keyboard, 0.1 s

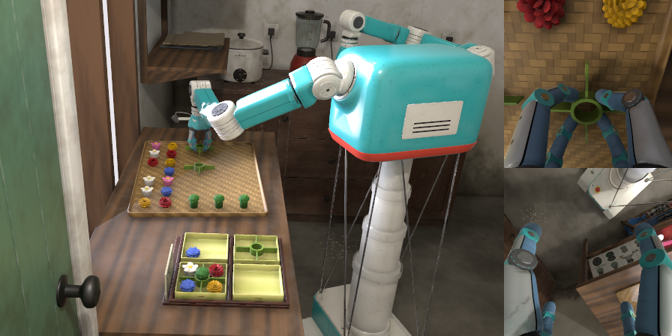R 363 512 1851, 0 100 0, -94 0 -33, 126, tips 0 -73 123, 72 0 123, 0 72 123, -72 0 123. L -154 760 1765, 0 100 1, -77 -1 64, 32, tips 0 21 123, 23 0 123, 0 -25 123, -22 0 123. Base. Camera 792, 2 43 90, 100 -5 0

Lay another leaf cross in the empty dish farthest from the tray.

L> d2 r14 s9 x15
